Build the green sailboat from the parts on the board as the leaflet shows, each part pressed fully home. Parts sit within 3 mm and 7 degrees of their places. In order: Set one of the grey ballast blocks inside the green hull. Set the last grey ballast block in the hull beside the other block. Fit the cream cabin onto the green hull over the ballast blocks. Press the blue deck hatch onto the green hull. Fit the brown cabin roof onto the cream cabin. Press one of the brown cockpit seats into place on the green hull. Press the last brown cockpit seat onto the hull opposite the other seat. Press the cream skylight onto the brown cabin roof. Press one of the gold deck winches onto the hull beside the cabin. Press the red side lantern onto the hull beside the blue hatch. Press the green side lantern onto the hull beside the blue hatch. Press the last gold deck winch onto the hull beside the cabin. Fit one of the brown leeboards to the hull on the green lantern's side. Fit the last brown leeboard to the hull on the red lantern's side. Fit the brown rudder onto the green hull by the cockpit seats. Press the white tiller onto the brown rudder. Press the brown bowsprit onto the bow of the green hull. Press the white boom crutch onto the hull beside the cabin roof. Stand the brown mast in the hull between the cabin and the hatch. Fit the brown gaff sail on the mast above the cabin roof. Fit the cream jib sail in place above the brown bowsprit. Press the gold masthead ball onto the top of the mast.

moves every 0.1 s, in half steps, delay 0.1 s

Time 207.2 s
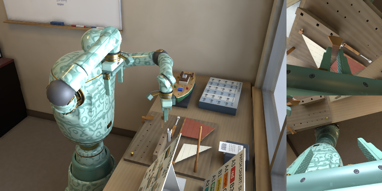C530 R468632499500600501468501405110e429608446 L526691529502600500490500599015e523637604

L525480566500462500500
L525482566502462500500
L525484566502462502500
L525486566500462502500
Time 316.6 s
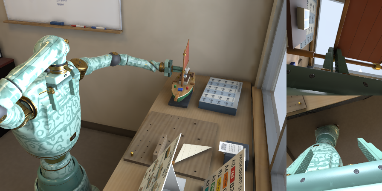C530 R423632471500600500468501405110e384608419 L566689660595501468501400500007e448665657

L502556500
L502546500
L504538501
L504540499
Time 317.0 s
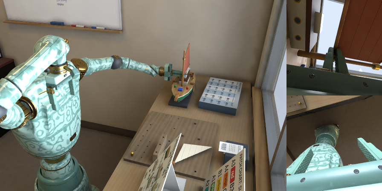C530 R422632471500600501468501405110e384607419 L566694660595499468499400500007e450668655

hold
hold
L504536499
L502530500
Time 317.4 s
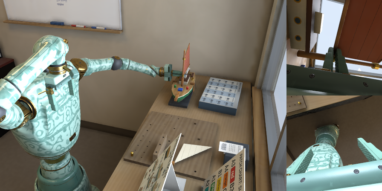C530 R422632471501600501468501405110e384608419 L566694660595497469497400501007e451670654

hold
hold
hold
L504522499
L502516498
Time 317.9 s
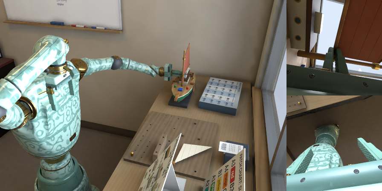C530 R422632471500600501468501405110e384608419 L566694660595498469498400501007e450669655

L502510500503502507500
L502502500
L502498500501498504500
L502492500
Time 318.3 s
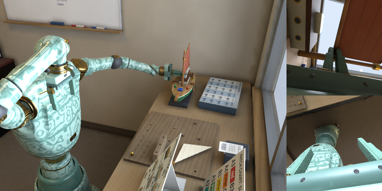C530 R423632471500600500468501405110e384608419 L566694660595501468501400500007e449668656

L502490500500496500500
L500492500500494500500
L498496500500494498500
L498496500500494500500
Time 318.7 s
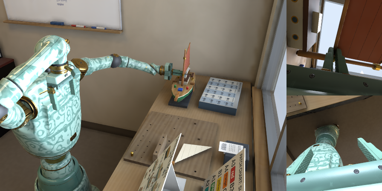C530 R423632471500600500468500405110e384607419 L566693660596502471502400500007e448666658

hold
hold
hold
hold
hold
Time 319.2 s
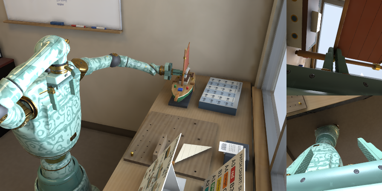C530 R423632471500600500468500405110e384607419 L566693660596502473502400500007e446666658

L500500502
hold
hold
hold
L498500502500500498500
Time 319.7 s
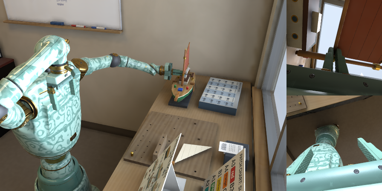C530 R423632471500600500468500405110e384607419 L566693660596502473502400500007e447666658

L496502501
L498504500500498498500
L498506500
L498508500
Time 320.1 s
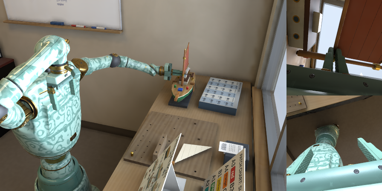C530 R423632471500600500468500405110e384608419 L566694660597501474501400500007e446666658

L500508500
L500508500
L500512500
L500516500
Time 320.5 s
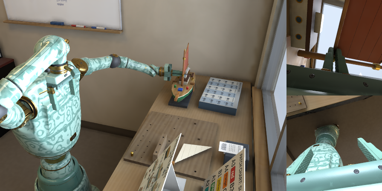C530 R423632471500600500468501405110e384607419 L565694660597500474500400501007e447667658

L500518498
L500518498
L500516498
hold
